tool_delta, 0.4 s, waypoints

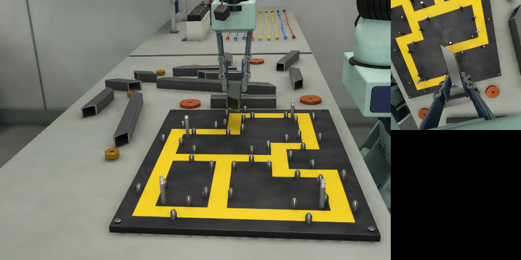R 77 299 1038, -1 100 -2, -99 0 13, 29. Base. Camera 1251, -2 37 93, 100 5 0

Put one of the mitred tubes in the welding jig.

R498500526500500500471 B500500500
